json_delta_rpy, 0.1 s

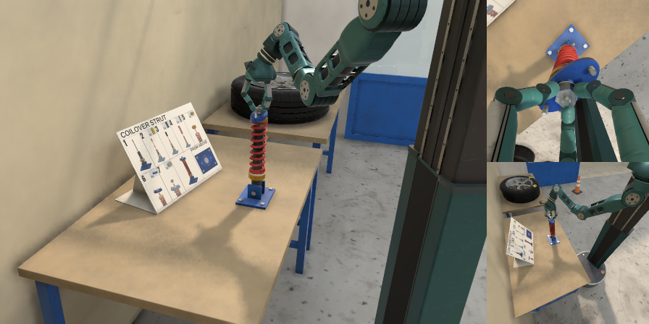R 291 -476 1043, 0 0 -100, -100 6 0, 23, tips 0 -21 152, 15 9 151, -18 10 152. Base. Camera 408 874 1450, -4 -91 -41, -100 4 2

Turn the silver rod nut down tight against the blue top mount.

{"arm": {"position": {"x": 0.1, "y": -0.3, "z": 0.4}, "rotation": {"roll": 0.1, "pitch": 0.0, "yaw": -11.8}, "grip": 0.06, "thumb": {"thumb_x": 0.0, "thumb_y": -2.9, "thumb_z": 0.7}, "index": {"index_x": 2.3, "index_y": 1.4, "index_z": 1.0}, "middle": {"middle_x": -2.8, "middle_y": 1.9, "middle_z": 1.0}}}
